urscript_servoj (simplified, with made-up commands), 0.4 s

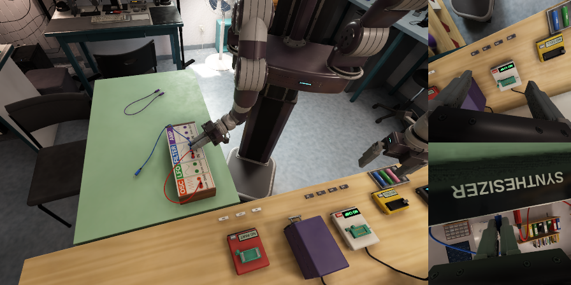R joints -16 68 52 87 53 -85 23, 391 -278 89, 70 -63 -34, 67 74 1, 10. L joints 23 19 27 103 0 30 -23, 390 329 264, 0 0 -100, 0 100 0, 94. Torso joints 908. Base. Camera 842 -65 765, -59 -16 -79, -32 95 4
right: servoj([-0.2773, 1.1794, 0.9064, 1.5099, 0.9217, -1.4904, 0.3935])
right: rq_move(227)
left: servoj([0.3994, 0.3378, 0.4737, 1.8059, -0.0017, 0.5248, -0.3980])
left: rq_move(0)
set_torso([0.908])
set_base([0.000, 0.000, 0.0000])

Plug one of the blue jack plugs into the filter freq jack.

right: servoj([-0.2794, 1.2338, 0.8950, 1.4593, 0.9167, -1.4740, 0.3871])
right: rq_move(254)
left: servoj([0.3964, 0.3410, 0.4715, 1.8013, -0.0033, 0.5295, -0.3936])
set_base([0.000, 0.000, 0.0003])
